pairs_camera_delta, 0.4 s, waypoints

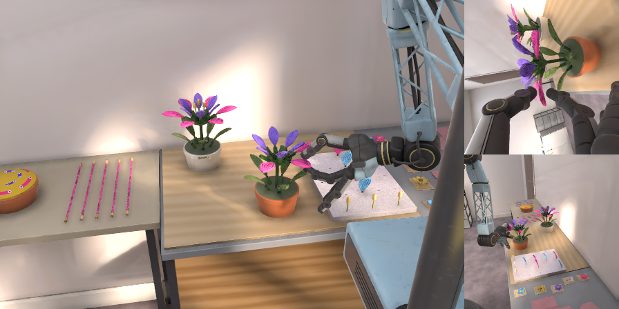R 208 20 1227, -88 12 46, 26 93 26, 17, tips 0 -21 176, 30 125 157, 0 19 178, -30 124 157. Camera 864, -3 -86 -51

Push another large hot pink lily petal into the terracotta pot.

position x=+25 y=+2 z=-9 rotation rx=+0.2 ry=-0.3 rz=-2.5 grip=+1 thumb thumb_x=+0 thumb_y=+0 thumb_z=+0 index index_x=+0 index_y=+0 index_z=+0 middle middle_x=+0 middle_y=+0 middle_z=+0 ring ring_x=+0 ring_y=+0 ring_z=+0
